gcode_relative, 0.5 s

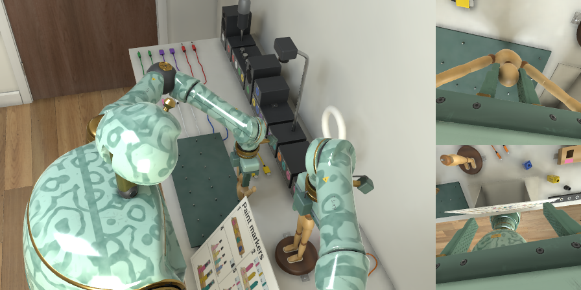R 411 -131 456, 0 0 -100, 0 -100 0, 110. L 448 275 139, 0 0 -100, -10 -99 0, 29. Base. Camera 1 -618 1322, 26 64 -72, 94 -33 4

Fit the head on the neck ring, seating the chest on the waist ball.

T2 G91 G1 X26.4 Y-70.5 Z84.5 A0.0 B-0.1 C0.5 S0.0
